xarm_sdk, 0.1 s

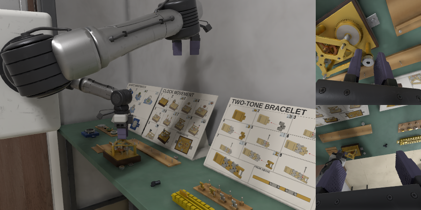R 607 22 452, 0 0 -100, 0 -100 0, 94. L 434 257 88, 0 0 -100, 61 79 0, 26. Base. Camera -39 -776 424, 53 83 -17, 84 -54 -2
right.set_servo_cartesian([606.8, 21.7, 452.2, -180.0, 0.0, 0.0])
right.set_gripper_position(850)
left.set_servo_cartesian([433.6, 257.3, 88.2, -179.9, -0.1, 142.2])
left.set_gripper_position(233)
base.move(0.0, 0.0, 0.0)

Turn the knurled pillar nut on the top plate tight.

right.set_servo_cartesian([606.6, 21.6, 451.7, -180.0, 0.0, 0.0])
left.set_servo_cartesian([432.7, 257.0, 87.2, -179.9, -0.1, 135.7])
left.set_gripper_position(299)
